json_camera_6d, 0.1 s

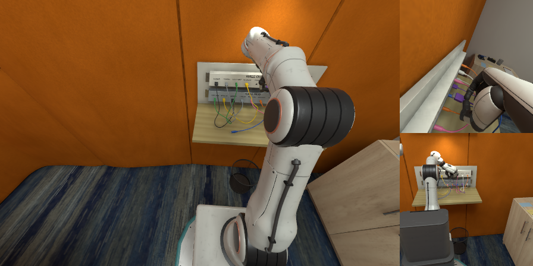R 369 -217 713, 10 49 87, 98 9 -16, 0, tips 24 56 155, 27 76 157, 9 62 95, -14 59 84, -31 57 76. Base. Camera 1418, 0 -67 -74
{"arm": {"position": [0.369, -0.217, 0.713], "rotation": [0.161, -0.867, 0.472, 0.982, 0.094, -0.164], "gripper": 0.000, "thumb": [0.024, 0.056, 0.155], "index": [0.027, 0.076, 0.157], "middle": [0.009, 0.062, 0.095], "ring": [-0.014, 0.059, 0.084], "little": [-0.031, 0.057, 0.076]}, "base": [0.000, 0.000, 0.000]}

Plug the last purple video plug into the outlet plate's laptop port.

{"arm": {"position": [0.370, -0.219, 0.715], "rotation": [0.161, -0.867, 0.471, 0.982, 0.093, -0.164], "gripper": 0.000, "thumb": [0.024, 0.059, 0.153], "index": [0.027, 0.073, 0.155], "middle": [0.009, 0.062, 0.093], "ring": [-0.014, 0.059, 0.083], "little": [-0.030, 0.058, 0.075]}, "base": [0.000, 0.000, 0.000]}
